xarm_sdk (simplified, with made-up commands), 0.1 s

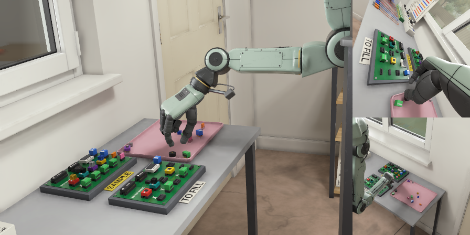R 374 269 79, 24 0 -97, 25 97 6, 9, tips 20 36 148, 21 76 150, 8 52 89, -13 48 80. Camera -623 1045 576, 75 -58 -32, -64 -77 -9
arm.set_servo_cartesian([374.4, 268.7, 79.2, 176.4, 13.2, 164.5])
arm.set_gripper_position(64)
arm.move_thumb(19.8, 36.0, 148.3)
arm.move_index(21.1, 75.7, 149.8)
arm.move_middle(8.2, 52.1, 89.4)
arm.move_ring(-13.2, 48.4, 79.9)

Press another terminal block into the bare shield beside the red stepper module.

arm.set_servo_cartesian([385.7, 244.5, 68.2, 176.7, 12.6, 170.4])
arm.set_gripper_position(63)
arm.move_thumb(20.0, 36.0, 148.4)
arm.move_index(21.0, 75.4, 150.2)
arm.move_middle(7.9, 52.5, 89.2)
arm.move_ring(-13.2, 48.4, 80.0)
